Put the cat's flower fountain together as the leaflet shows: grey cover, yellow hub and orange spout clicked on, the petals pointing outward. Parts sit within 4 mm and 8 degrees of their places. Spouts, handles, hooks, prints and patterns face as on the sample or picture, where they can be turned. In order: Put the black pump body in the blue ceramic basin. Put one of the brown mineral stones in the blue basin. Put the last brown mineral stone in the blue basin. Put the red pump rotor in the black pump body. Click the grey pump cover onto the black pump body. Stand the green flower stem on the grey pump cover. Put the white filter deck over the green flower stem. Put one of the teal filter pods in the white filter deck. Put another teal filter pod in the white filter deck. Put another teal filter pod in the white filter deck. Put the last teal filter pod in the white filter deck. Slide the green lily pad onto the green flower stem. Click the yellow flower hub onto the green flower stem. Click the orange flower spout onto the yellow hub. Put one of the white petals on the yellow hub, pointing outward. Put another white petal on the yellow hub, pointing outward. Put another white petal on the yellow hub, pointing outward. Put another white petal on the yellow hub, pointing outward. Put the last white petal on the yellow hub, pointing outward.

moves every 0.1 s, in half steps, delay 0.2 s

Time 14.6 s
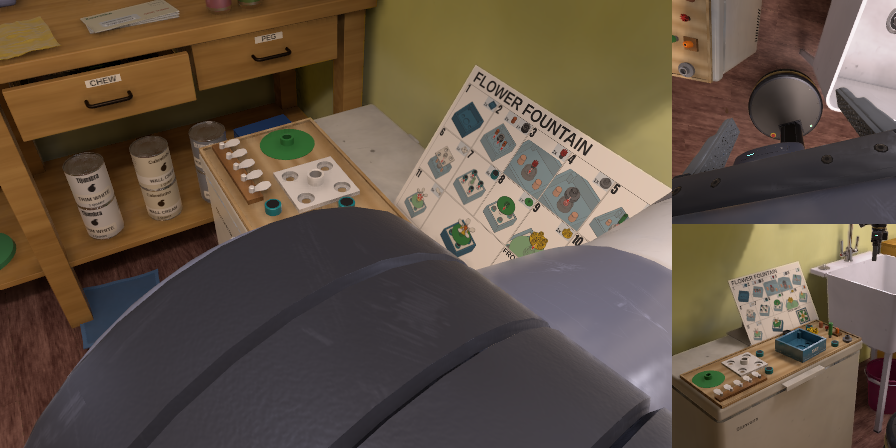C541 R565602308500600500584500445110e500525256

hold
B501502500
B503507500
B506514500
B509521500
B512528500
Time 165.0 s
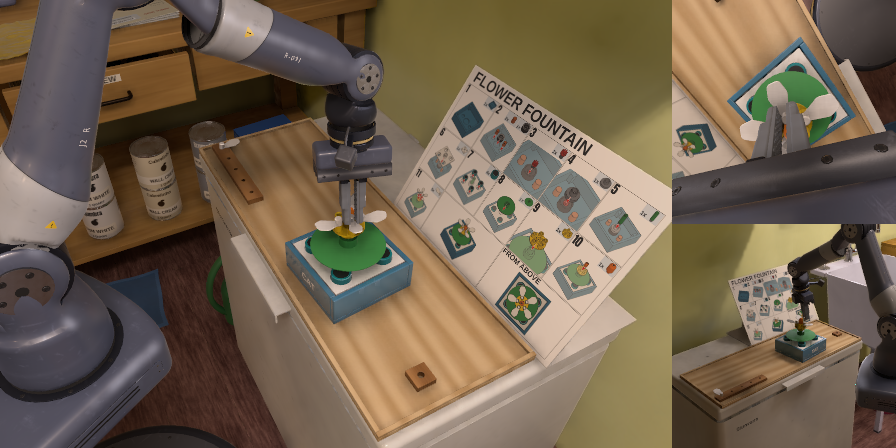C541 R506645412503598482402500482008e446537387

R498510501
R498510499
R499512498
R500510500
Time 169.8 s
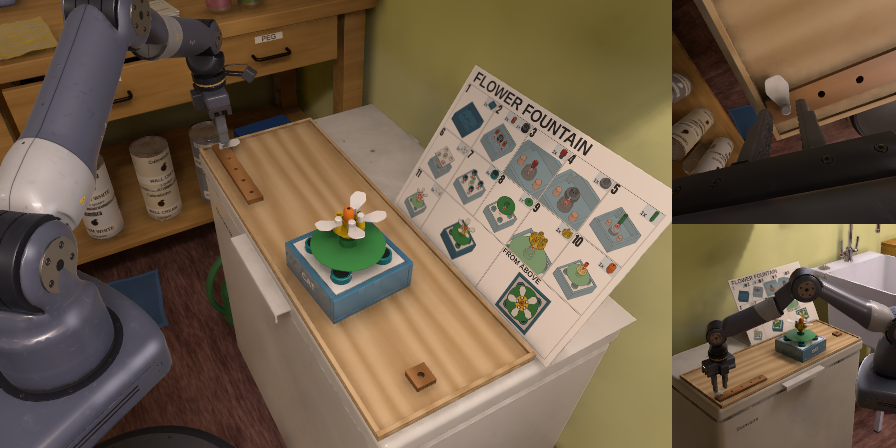C541 R436674516506600501538499407028e420575442

R501510498
R501520498500498500500
R501520498
R501512498502498499479
R501506498502500499500
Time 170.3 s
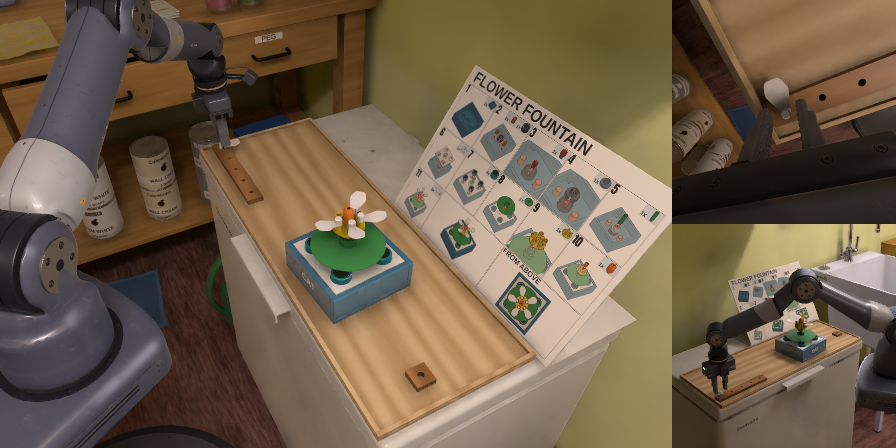C541 R437676516506600501538499408028e420576442

hold
R499498498
hold
hold
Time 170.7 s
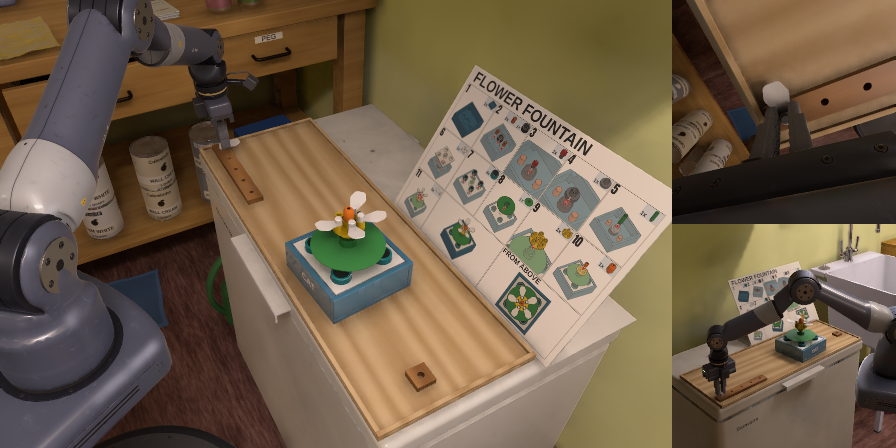C541 R437678516506600501539499408011e420577443

hold
R499482498500500500497
R502462493500498500500
R518448473500486500500
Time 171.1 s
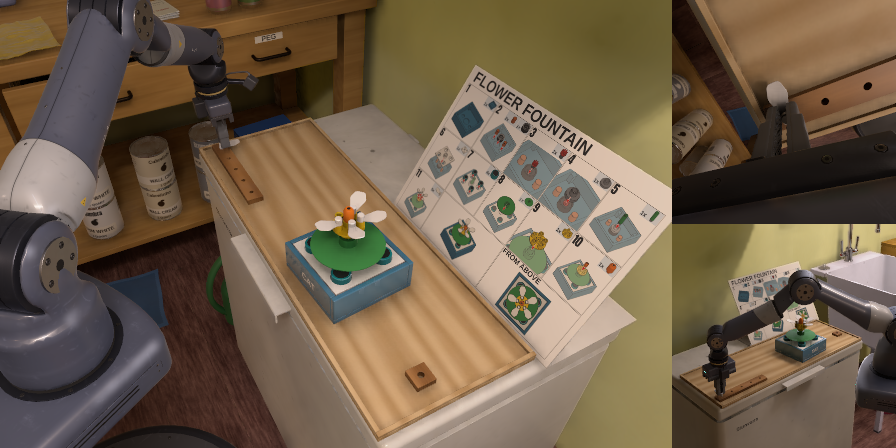C541 R437678516506600501538499408008e420577443

R538442447500472500500
R553442426501460498500
R561446409501450498500
R564454405502446499500
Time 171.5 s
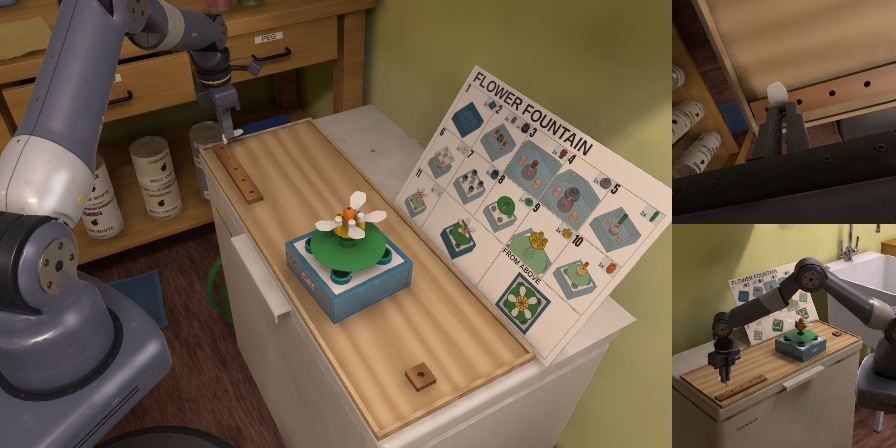C541 R442667508506600503552499414008e421567437

R566458404502444499500
R564462405501444498500
R565464402503446497500
R565466402504446499500
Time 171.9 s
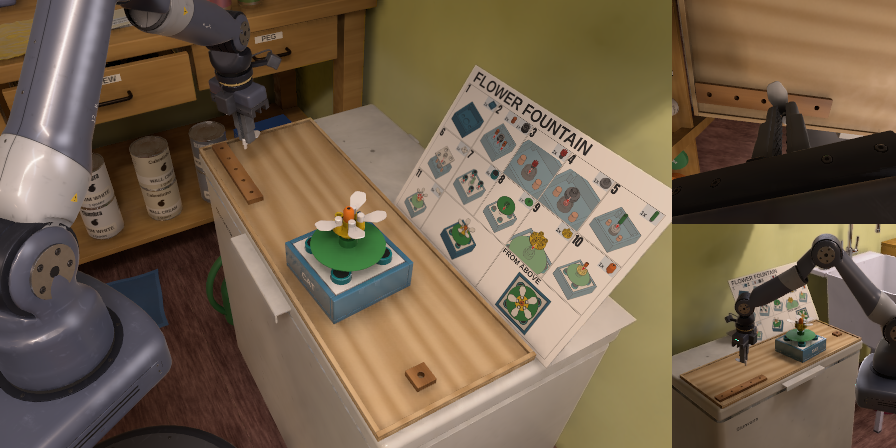C541 R457657488505600507582500443008e427550422

R563468403502446499500
R567468400502444499500
R565472400502444499500
R565476400502444499500
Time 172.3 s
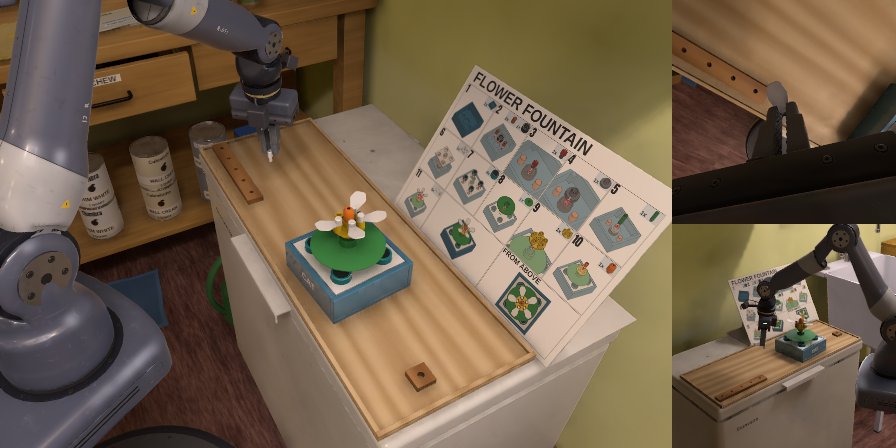C541 R471650466502599512598500480008e432540406

R565478402502444499500
R569480399502444501500
R565484402502446501500
R558488408502444501500
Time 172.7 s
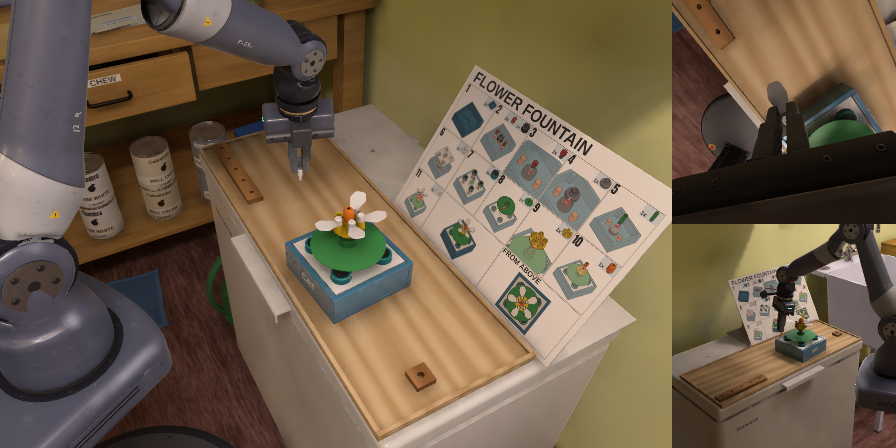C541 R486644445497599514598500522008e437535392

R548494423502446501500
R537500443501452502500
R523502463500460500500
R510500483500476500500
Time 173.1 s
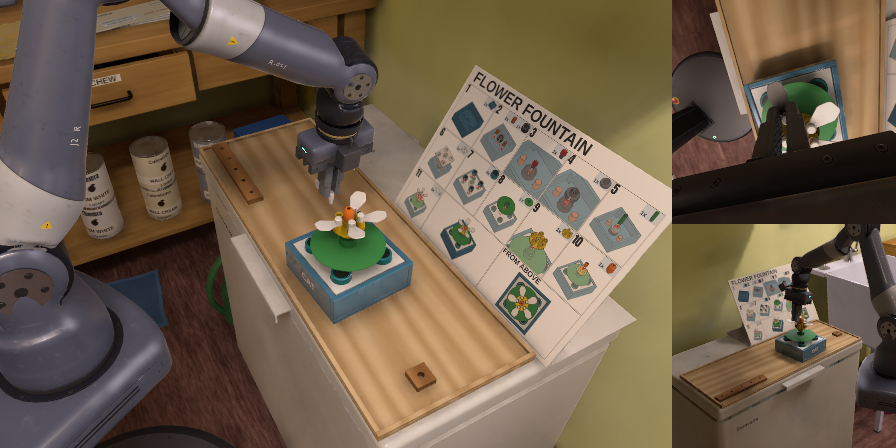C541 R498642426489598514581500559008e444535384

hold
hold
hold
hold
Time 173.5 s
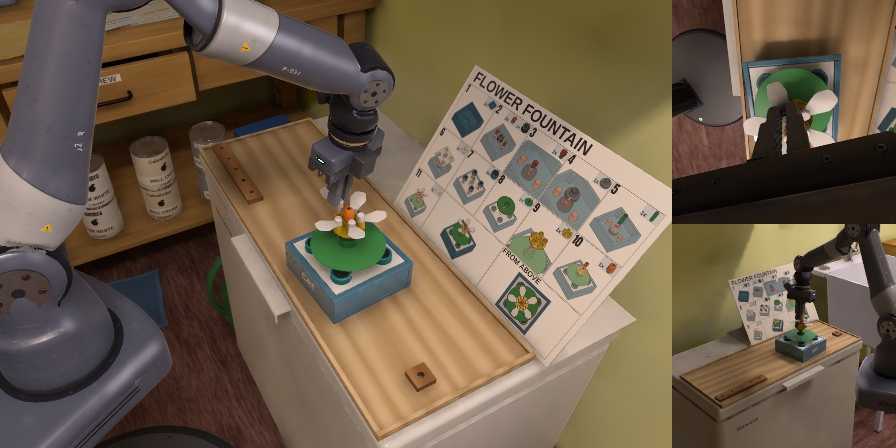C541 R500643423487598512571501570008e446536383

hold
R498500501
R496500501
hold
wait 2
